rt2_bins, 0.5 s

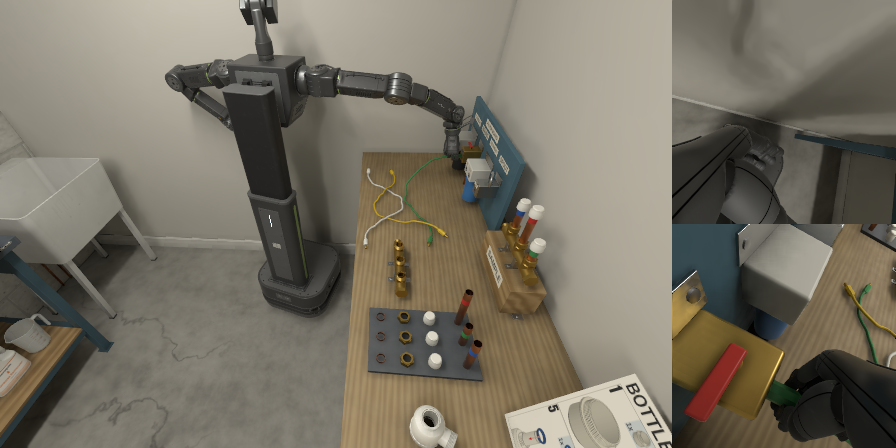R 268 -760 989, 49 -12 -86, -87 -13 -48, 0, tips 13 44 100, 18 48 104, 4 35 99, -9 37 48, -18 35 43. L 163 170 967, -7 -96 -28, -46 -22 86, 81, tips 13 10 103, 18 -89 104, 3 -90 105, -11 -90 102, -24 -88 86. Base. Camera -1090 -759 1723, 68 31 -66, 37 -93 -5

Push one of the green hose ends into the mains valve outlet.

0 125 132 126 128 128 128 144 125 92 142 130 150 133 129 150 134 128 127 133 128 127 131 128 125 128 128 128 128 0 128 128 128 128 128 128 128 128 128 128 128 128 128 128 128 128 127 128
